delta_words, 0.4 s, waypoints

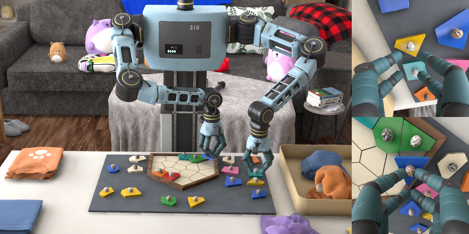R 140 887 1762, 3 100 -5, 88 0 47, 9, tips 19 -12 131, 19 13 131, -19 6 128, -19 -6 128. L 296 891 1658, 2 100 6, -95 0 32, 24, tips 19 20 131, 19 -20 131, -19 -20 131, -19 20 131. Base. Camera 1755, 0 39 92, 100 0 0

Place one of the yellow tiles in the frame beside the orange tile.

R right 1 down 10 tipnear 1 ccw 2 close 9t500511496i500483493m500493497r500507497 L down 10 near 1 tipaway 0 close 1t500501500i500500500m500500500r500500500 B500500500
